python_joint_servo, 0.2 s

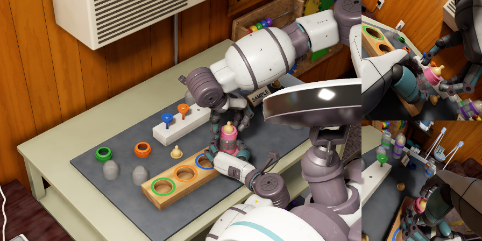R joints 135 46 -118 116 82 -106 165, 632 -281 128, 1 0 -100, -13 -99 0, 60, tips 21 17 153, 30 97 155, 6 97 154. L joints 58 5 -75 106 -47 -80 153, 622 -276 72, 70 -68 -23, -69 -72 0, 44, tips 21 -25 153, 29 -90 155, 6 -90 154. Torso joints 387. Base. Camera -217 691 1269, 56 -51 -66, -67 -74 1
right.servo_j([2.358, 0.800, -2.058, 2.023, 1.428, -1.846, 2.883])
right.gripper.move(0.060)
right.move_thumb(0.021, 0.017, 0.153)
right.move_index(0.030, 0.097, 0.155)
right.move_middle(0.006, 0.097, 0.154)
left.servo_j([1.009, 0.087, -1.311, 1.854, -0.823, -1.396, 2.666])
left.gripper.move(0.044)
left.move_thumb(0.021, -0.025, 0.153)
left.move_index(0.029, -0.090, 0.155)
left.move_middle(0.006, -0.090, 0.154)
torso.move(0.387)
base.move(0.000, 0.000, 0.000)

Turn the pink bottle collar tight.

right.servo_j([2.401, 0.841, -2.098, 2.122, 1.260, -1.775, 2.641])
right.gripper.move(0.064)
right.move_thumb(0.021, 0.015, 0.153)
right.move_index(0.030, 0.100, 0.155)
right.move_middle(0.006, 0.100, 0.154)
left.gripper.move(0.030)
left.move_thumb(0.025, -0.057, 0.145)
left.move_index(0.029, -0.067, 0.149)
left.move_middle(0.006, -0.078, 0.151)
